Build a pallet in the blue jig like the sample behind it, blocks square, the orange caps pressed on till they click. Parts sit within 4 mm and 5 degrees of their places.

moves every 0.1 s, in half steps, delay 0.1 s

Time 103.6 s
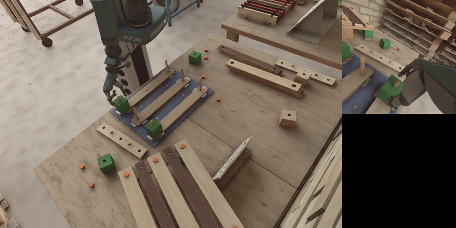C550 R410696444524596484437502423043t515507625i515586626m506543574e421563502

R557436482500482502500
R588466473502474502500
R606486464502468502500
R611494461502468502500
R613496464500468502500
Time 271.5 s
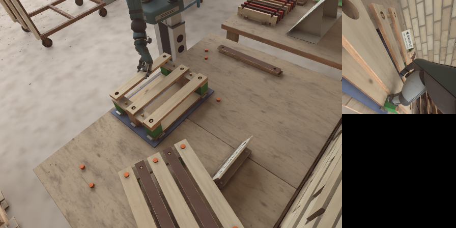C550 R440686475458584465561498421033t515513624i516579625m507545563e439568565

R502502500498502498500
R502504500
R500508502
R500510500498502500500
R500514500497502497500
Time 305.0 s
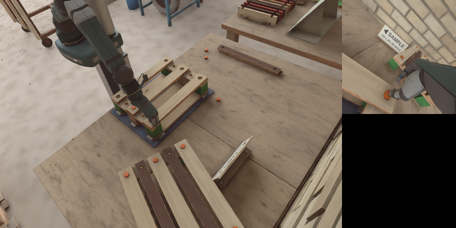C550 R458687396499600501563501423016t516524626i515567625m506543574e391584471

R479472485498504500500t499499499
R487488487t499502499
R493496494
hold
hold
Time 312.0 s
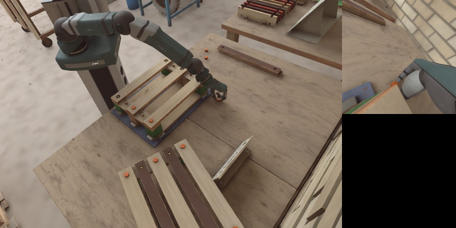C550 R535716449500600500595499469007t515531625i515563626m506543574e435616477

Rt501515495i502485494m500500497
Rt501515495i502485495m500500497
Rm500500497
Rm500500497
Rm500500497
R500498500
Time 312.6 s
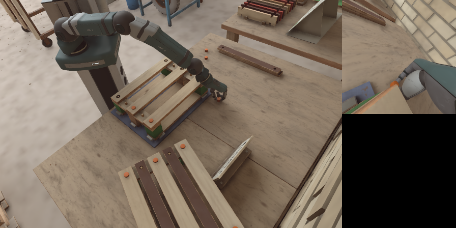C550 R535716449500600500595500469005t515533624i515562625m506544569e435616477

R500488500m500500497
R500476500
R498462500m500500497
R498454500
R500458500
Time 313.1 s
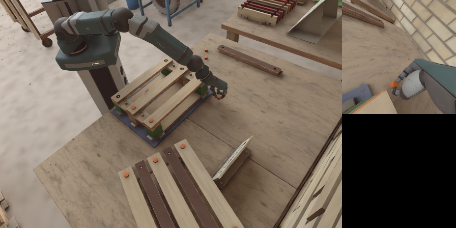C550 R535711449500600500595499469005t515533624i515562625m507544565e435613477

R500468500m500501498
R500482500
hold
hold
R500474500
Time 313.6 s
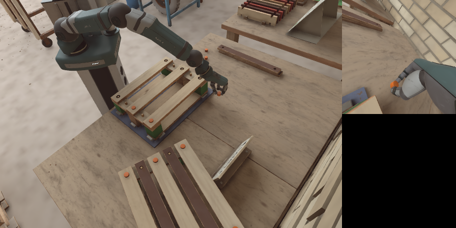C550 R535705449500600500595499469005t515533624i515562625m507545562e434608478

R500448502
R497416503
R488402508
R464410525500498502500
R437438545
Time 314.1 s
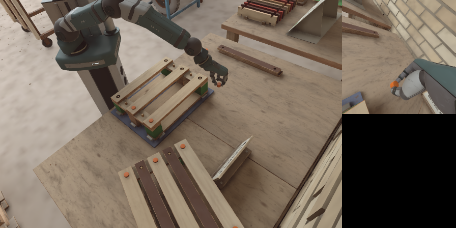C550 R534688450501600500595499469005t515533624i515562625m507545562e430598479

R419474558500496500500
R415502561500496500500
R429514552502496502500
R451512536502496502500
R475506519
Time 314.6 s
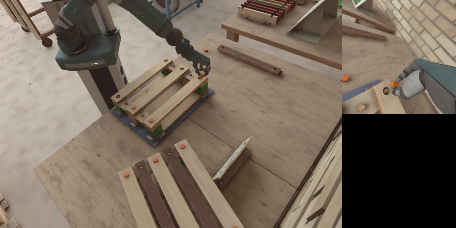C550 R515684463501600500596499473005t515533624i515562625m507545562e419577485

hold
hold
hold
hold
R500508498
R500516498500500500500
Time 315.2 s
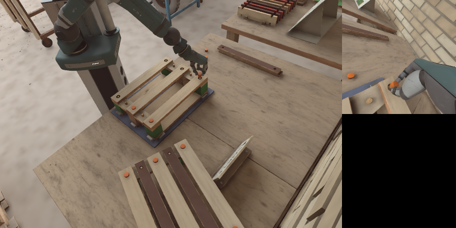C550 R513684464500600500596500474005t515533624i515562625m507545562e418575486

R500520498
R500516498
R500512500
R500508500t501511497i502489497
Rt500504499i500496499
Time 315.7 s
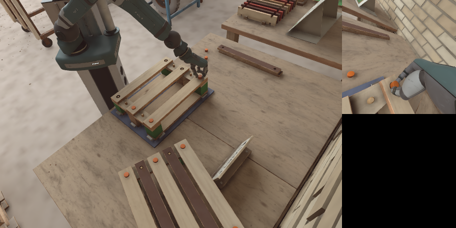C550 R513688464500600500596500473005t515533624i515562625m507545562e420578485

Rt500499500i500501500
Rt500497500i500503500
Rt500497500i500504500
R500502500
hold
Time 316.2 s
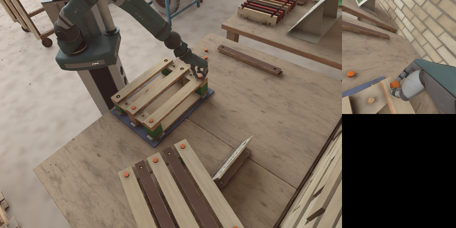C550 R513689464500600500596500473010t515530624i515564625m507545562e420578485

hold
R498500500i500502500
R498490500
R498482500t501498500
R500484500m500499504
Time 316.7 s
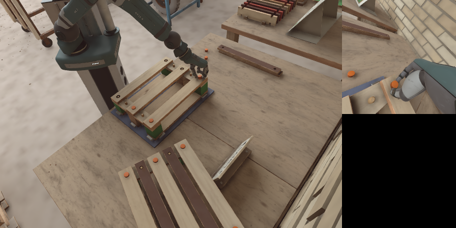C550 R513688464500600500596500473012t515529624i515567625m507545562e420578485

R500492500t500498500m500498507
Rm500498507
Rm500500506
R502500498m500501504
R515498495m500501504
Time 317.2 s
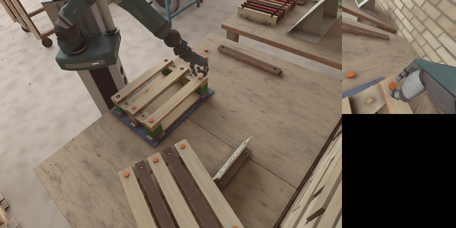C550 R513686464500600500596500473013t515527624i515568625m507542570e419577486

R529498490
R533504489
R525512491
R511518496
R500522500
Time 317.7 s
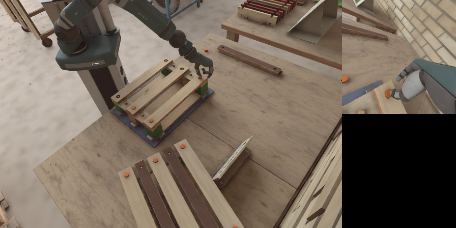C550 R519687462500600500596500473014t515526624i515568625m507543574e422581485

R496532501
R496540501
R496542499
Rt501500501
Rt501500502
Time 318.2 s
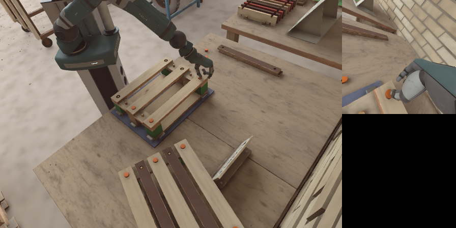C550 R519688462500600500596500473014t514527623i515568625m507543574e423582484

hold
Rt502499502
hold
R498538498
R503526497t502498502
R507510495
R509490498
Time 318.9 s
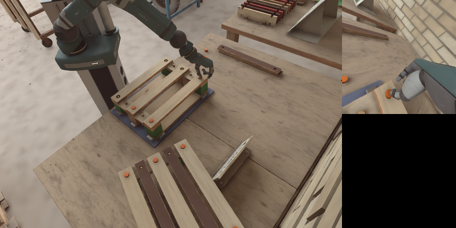C550 R519688462499600500596501473014t515527624i515568625m507543574e423582484

R506474501t502496500i500504500
R504464509498498498500t501497499
R502470517498496498500t500498499
R503486513t499500499
R503496507
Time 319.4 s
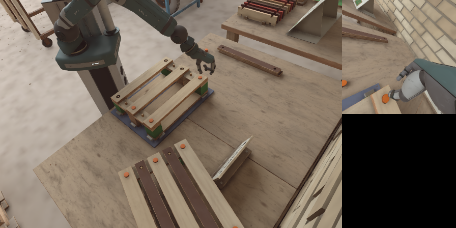C550 R520682464500600500597500475020t516522625i515571625m507543574e421579486

hold
hold
B499500501
R500500500 B492500510
B480500526
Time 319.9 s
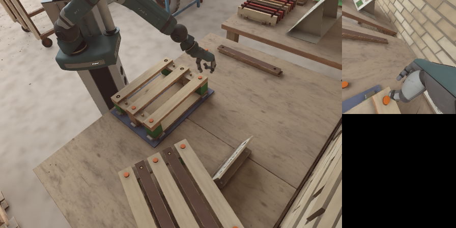C550 R521681465500600500597500475020t515523625i515572625m507543574e421579486

R501498506 B467499545
B457498559
B451497566
R498500500 B450497565
R498500500500500500500 B455497559
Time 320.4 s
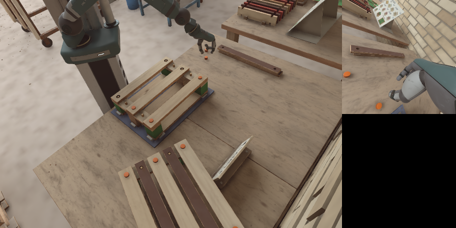C550 R526681509500600500600500491020t515523625i515572625m507543574e424579514

B464498546
B478499528
R500500492
R500500492
hold
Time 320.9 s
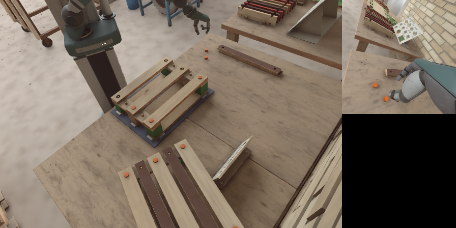C550 R523681549500600500600500505020t515523625i515572625m507543574e422579540

hold
hold
hold
hold
R500500500
